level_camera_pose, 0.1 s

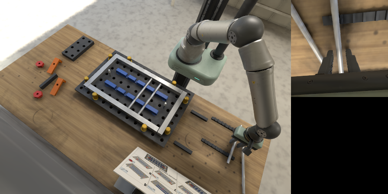R 496 786 197, 0 100 0, -84 0 54, 26. Base. Camera 807, 6 87 49, 100 -7 0
R624696299500600500416500554026 B500500500

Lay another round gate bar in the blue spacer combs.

R624696299500600500416500554000
